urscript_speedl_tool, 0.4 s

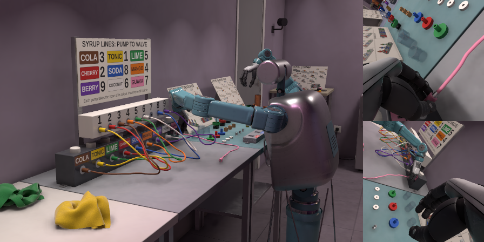R 392 232 2475, -15 98 -12, -87 -19 -45, 25, tips 15 27 124, 24 67 126, 7 67 125. L -8 458 2181, -22 97 -4, -43 -14 -89, 9, tips 16 -34 124, 23 -58 126, 7 -58 125. Base. Camera 520, 0 18 98, 100 0 0

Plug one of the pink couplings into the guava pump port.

speedl(in_tool([0.000, 0.000, 0.000, 0.00, 0.00, 0.00]), a=5) # right
rq_move(190) # right
set_thumb([0.000, 0.000, 0.000]) # right
set_index([0.000, 0.000, 0.000]) # right
set_middle([0.000, 0.000, 0.000]) # right
speedl(in_tool([-0.010, 0.000, -0.005, 0.00, -0.16, -0.03]), a=5) # left
rq_move(255) # left
set_thumb([0.000, 0.000, 0.000]) # left
set_index([0.000, 0.000, 0.000]) # left
set_middle([0.000, 0.000, 0.000]) # left
set_base([0.000, 0.000, 0.000])
